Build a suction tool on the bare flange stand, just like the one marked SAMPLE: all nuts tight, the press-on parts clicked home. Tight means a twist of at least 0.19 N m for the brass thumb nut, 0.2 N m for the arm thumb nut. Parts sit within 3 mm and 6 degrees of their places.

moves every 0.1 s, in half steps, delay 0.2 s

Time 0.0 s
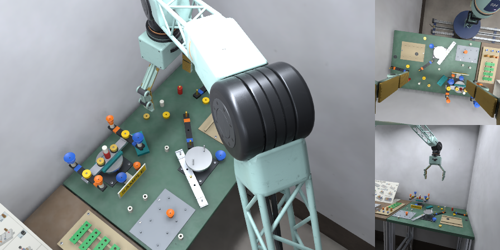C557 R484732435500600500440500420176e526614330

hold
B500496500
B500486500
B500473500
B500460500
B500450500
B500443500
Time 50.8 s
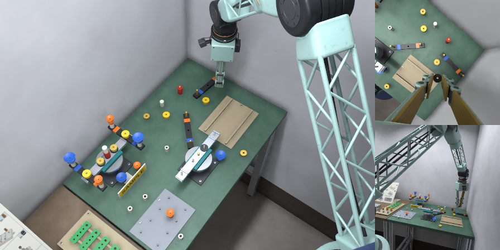C557 R527789488500600502496498600028e563626404

R462500381494422499500
R463500380496422501500
R463500383496422501500
R463500383494422499500
R463500383494422499500
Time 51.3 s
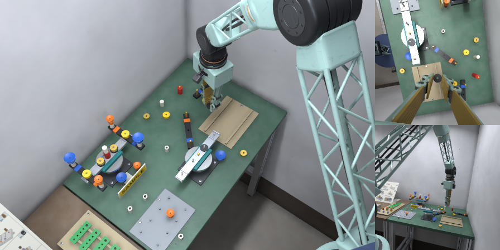C557 R518789460500600502437498578028e559617390

R462500381494424499500
R462502381496428501500
R461506384494442502500
R466510391494458502500
R472518415494476502500
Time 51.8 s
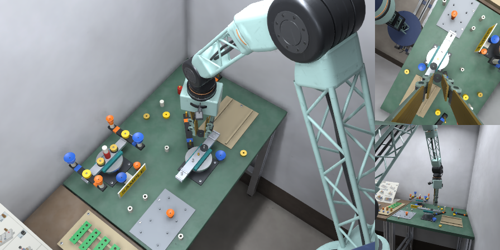C557 R508789427501600502401500514028e552609370

R482522440496490501500
R490518471
R498510489496500501500
R500504500
hold
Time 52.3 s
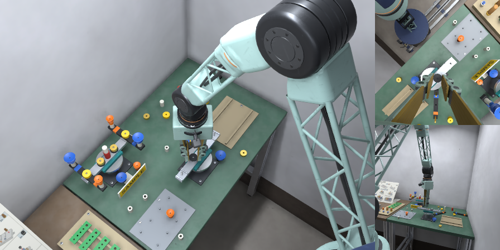C557 R502793410500600501400500499028e547608365

hold
hold
hold
R500502500
R500506500
R500510500
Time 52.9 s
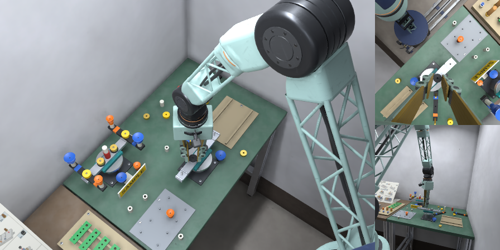C557 R502793410500600500400500499028e547609366

R500512500
R500512500
R500512500
R500510500
R500510500
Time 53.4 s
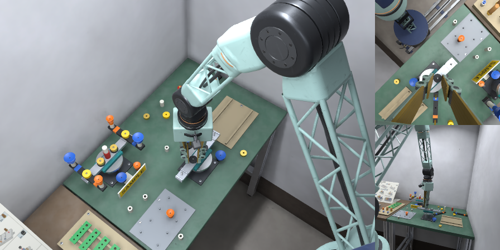C557 R502796410500600500400500499028e545610367

R500512500
R500510500
R500506500
hold
hold
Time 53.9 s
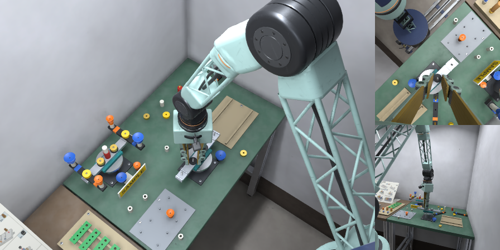C557 R502798410500600500400500499028e544612369

R500500500
hold
hold
hold
R500500500500500500510
R500500500500500500508
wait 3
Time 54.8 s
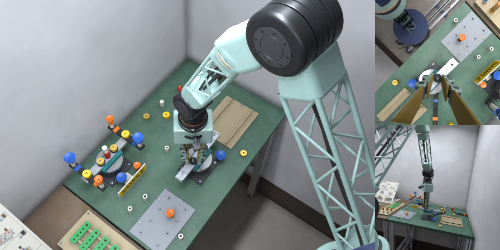C557 R503798410500600500400500499037e544611369

hold
R503494501
R509478503
R527464511500490500503
R552462520500470500500
R570470530500452500500
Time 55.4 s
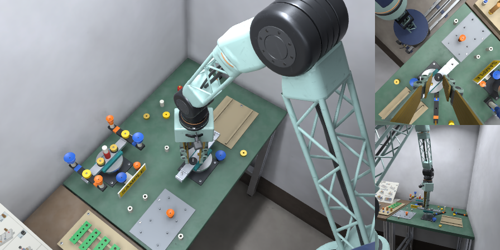C557 R504795411500600500400500498037e546610368

R575480529500440500500
R570492525501434497500
R567498525501432497500
R565500526501434497500
R568502527501434497500
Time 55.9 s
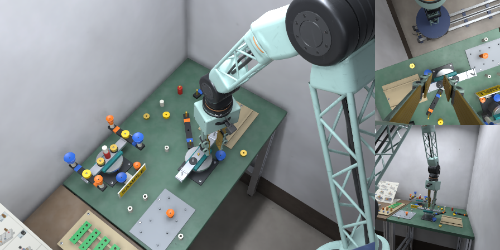C557 R523790418499600500416499445040e561604369

R565506526502432496500
R565512526502432496500
R563520525502434496500
R560534522501434497500
R554554519501438497500
